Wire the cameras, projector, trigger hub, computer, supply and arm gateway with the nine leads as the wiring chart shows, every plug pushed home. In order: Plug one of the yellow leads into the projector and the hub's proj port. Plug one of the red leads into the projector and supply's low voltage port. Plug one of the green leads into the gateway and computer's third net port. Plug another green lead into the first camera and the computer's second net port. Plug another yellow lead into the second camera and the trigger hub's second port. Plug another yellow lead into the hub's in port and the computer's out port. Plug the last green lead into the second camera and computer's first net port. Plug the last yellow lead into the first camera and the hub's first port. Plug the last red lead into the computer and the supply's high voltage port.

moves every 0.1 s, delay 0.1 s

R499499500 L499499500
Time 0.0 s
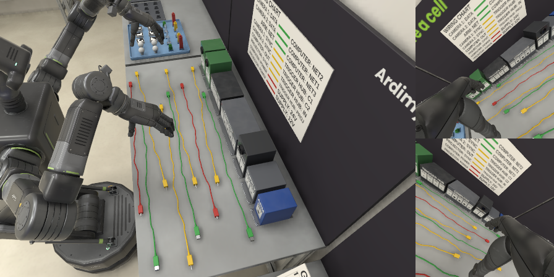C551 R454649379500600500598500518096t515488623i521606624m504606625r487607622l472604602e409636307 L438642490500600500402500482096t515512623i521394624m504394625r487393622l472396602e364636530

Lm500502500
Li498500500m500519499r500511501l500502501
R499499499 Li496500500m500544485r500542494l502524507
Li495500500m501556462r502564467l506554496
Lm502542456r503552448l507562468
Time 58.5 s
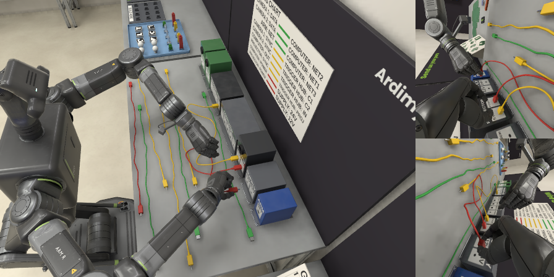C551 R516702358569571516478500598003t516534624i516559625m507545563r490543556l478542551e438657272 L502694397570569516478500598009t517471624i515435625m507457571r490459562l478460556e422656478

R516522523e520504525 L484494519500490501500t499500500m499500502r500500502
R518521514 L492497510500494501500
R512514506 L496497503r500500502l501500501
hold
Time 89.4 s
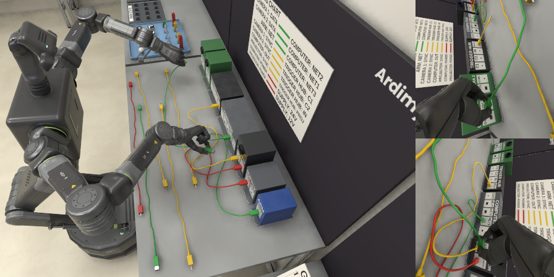C551 R497699402567571478531501595004t516533624i516559625m506545563r490543556l478541551e426652320 L467700538551571548432499573003t515466624i516440625m507455563r489457556l478458551e355657562

R508507541501480500500 L512506526500519499500
R510508538501479500500 L514507524501521499500t502487496i502514495
R511511536500478500500 L514510523501522500500t502485495i502515494
R512514531500479500500 L515512520500522500500i502516494
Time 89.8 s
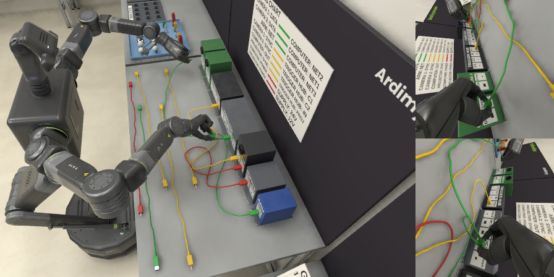C551 R501702420570571496505500600003t516533624i516559625m506545563r490543556l478541551e433651329 L472703549562571534452500588003t515466624i516440625m507455563r489457556l478458551e356661563

R514513525501480500500 L516513516500521499500t502484495
R515514518501486499500e514526514 L516514511500515499500t502489497i502511497
R514514513501492499500e512529511 L516514507t501494498i501507498
R509510507e508518509 L510509503
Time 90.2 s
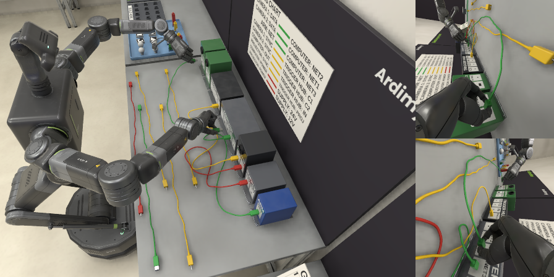C551 R506708431569571514480500598003t516534624i516559625m506545563r490543556l478541551e439655337 L479708555569571516476500597003t515466624i516440625m507455563r489457556l478458551e366667561

R503505502t501510497i502488496m500500499l500500499 L504504501
Rt500506499i501493498
hold
Rm500500501l501500501
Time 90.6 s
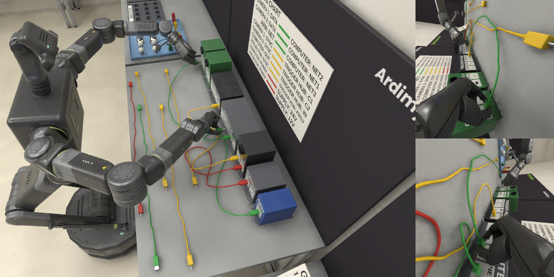C551 R509711433569571515478500598004t516533624i516559625m506545563r490543556l478541551e441659339 L482711556569571516478500598004t516467624i516440625m507455563r489457556l478458551e370668560

hold
hold
R499499498 L500498498
R499499497
hold
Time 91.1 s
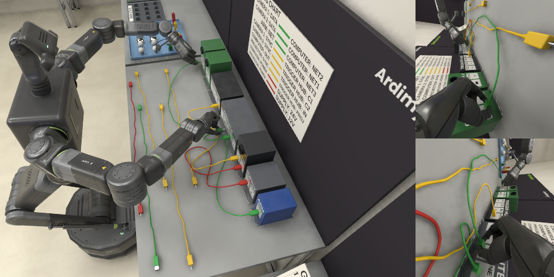C551 R509711433569571515478500598005t516533624i516559626m507545563r490543556l478541551e441659339 L482711556569571516478500597004t516467624i516440625m507455563r489457556l478458551e370668560

L499498498
hold
hold
R501498501501500501500 L500498500499501500500
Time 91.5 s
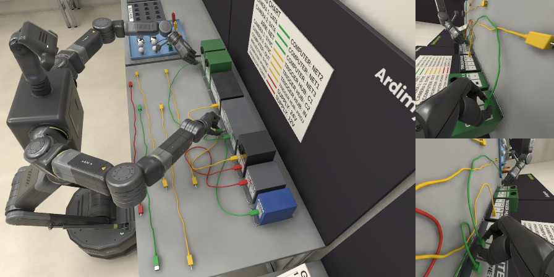C551 R509711433569571515478500598005t516533624i516559626m507545563r490543556l478541551e441659339 L482711556569571516478500597004t516467624i516440625m507455563r489457556l478458551e370668560

R503498501503501502500 L502499500497502499500
R506498502 L505499500
R507498501 L507499500499501500500
R504499503 L507498498e510506496
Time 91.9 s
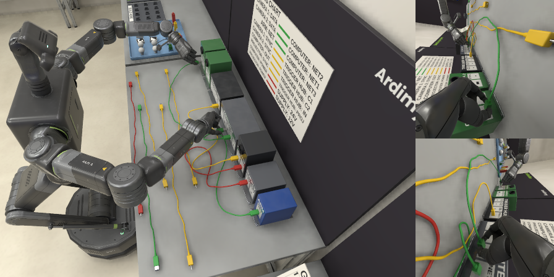C551 R510711433568572517479497598005t516533624i516559626m507545563r490543556l478541551e441661339 L483711556570571513479503598004t516467624i516440625m507455563r489457556l478458551e372669559

R502499503500500500500 L504498496
R501498499 L500498500
R502498493 L499498505
R502499494t499508498 L500499504
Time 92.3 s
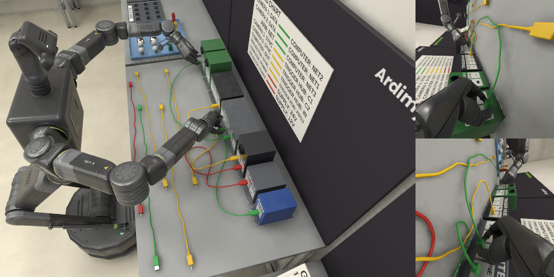C551 R511711435567572517479497598005t516532624i516559626m507545563r490543556l478541551e442661341 L484711556569571513480503598004t516467624i516440625m507455563r489457556l478458551e374671558

R502500498 L502499500
R502499502t500509497i501491497 Lt500491498i501509497
Rt501511496i502489496 L503498498t500490497i502511496
Rt501512496i502487496m500500499 Lt500488497i502512496
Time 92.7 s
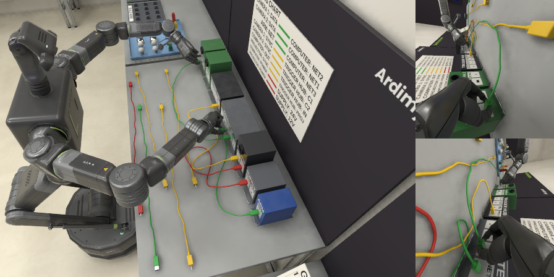C551 R512711434567572517479497598004t515533624i516559626m507545563r490543556l478541551e442662341 L485711557569571512480503598004t516467624i516440625m507455563r489457556l478458551e375671558

Rt500514495i502486495 Lt500486496i502514496
Rt500516495i502485495l500500499 Lt500484495i502515495
Ri503484494 Li503516494
hold
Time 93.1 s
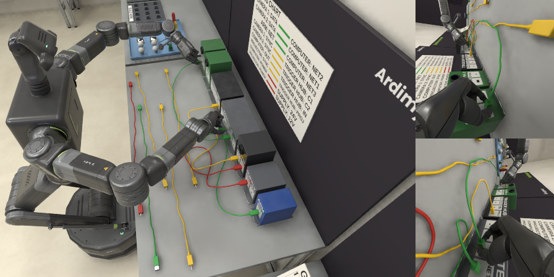C551 R512711434567572517479497598004t516533624i516559625m507545563r490543556l478541551e442662341 L485711557569571513480503598003t516466624i516440625m507455563r489457556l478458551e375671558

R502500499500499500500t502525490i505475489m500500501l500500501 Lt501476490i504525489
R502500499500498500500t503532485i506469484 L502499500501501500500t503468485i506531484
R504499499499496500500i506468483 L503499500501502500500i505532483
R505499498498495499500t503532485i507467483l501500500 L504499500502504500500t503468485
